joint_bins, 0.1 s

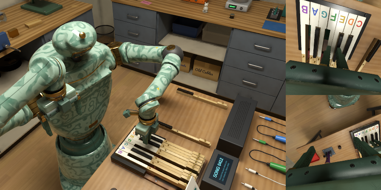R joints 142 54 -75 122 -104 147 -158, 345 -226 1105, 0 0 -100, 0 100 0, 110. L joints 122 16 -102 99 133 -97 119, 498 25 889, 0 0 -100, -18 98 0, 16. Torso joints 182. Base. Camera 903 -477 1707, -49 57 -66, 77 64 -1

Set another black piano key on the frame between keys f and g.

128 128 128 128 128 128 127 255 127 142 131 138 128 122 128 66 128 128 128 128
